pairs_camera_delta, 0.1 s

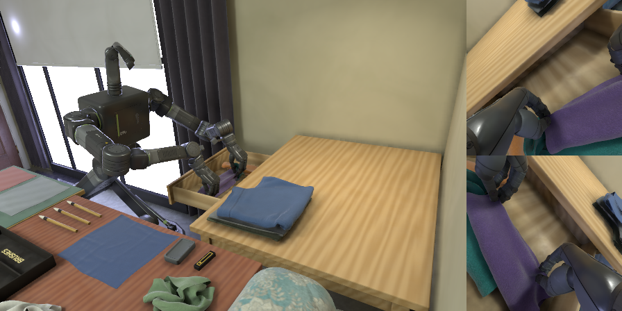R -104 170 1423, -12 89 44, 96 22 -18, 1, tips 19 37 124, 22 54 127, 9 52 126, -13 47 122, -28 49 109. L 13 78 1557, -10 86 49, -85 -34 41, 0, tips 17 -43 122, 21 -58 126, 6 -55 125, -12 -49 122, -27 -51 110. Base. Camera 1413, -7 -92 -40

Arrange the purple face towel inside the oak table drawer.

R: position x=+1 y=+0 z=+0 rotation rx=+0.1 ry=+0.1 rz=-0.3 grip=-1 thumb thumb_x=+1 thumb_y=+32 thumb_z=-15 index index_x=-3 index_y=-21 index_z=-10 middle middle_x=-4 middle_y=-10 middle_z=-5 ring ring_x=+0 ring_y=+3 ring_z=+0 little little_x=-1 little_y=+2 little_z=+1 | L: position x=+2 y=+0 z=+0 rotation rx=-0.1 ry=+0.1 rz=-0.2 thumb thumb_x=+2 thumb_y=-26 thumb_z=-13 index index_x=-1 index_y=+20 index_z=-9 middle middle_x=-1 middle_y=+9 middle_z=-5 ring ring_x=+0 ring_y=-2 ring_z=+0 little little_x=-1 little_y=-2 little_z=+0 | base forward=+0 left=+0 turn_left=+0.0
